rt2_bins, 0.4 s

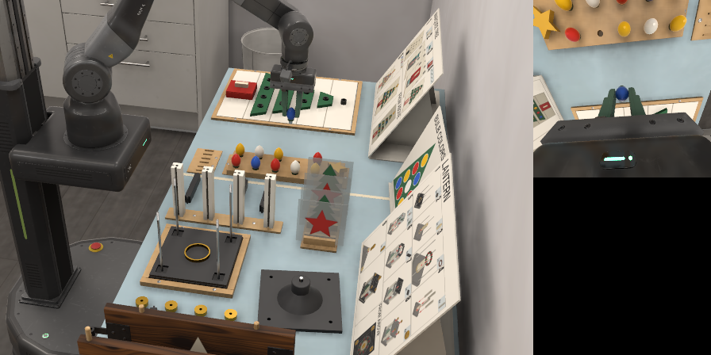R 561 110 101, -1 -1 -100, -100 0 1, 23. Base. Camera 760 -1529 1041, -13 81 -57, 98 17 2

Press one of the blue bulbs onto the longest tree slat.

0 102 202 134 128 128 128 255 128 128 128
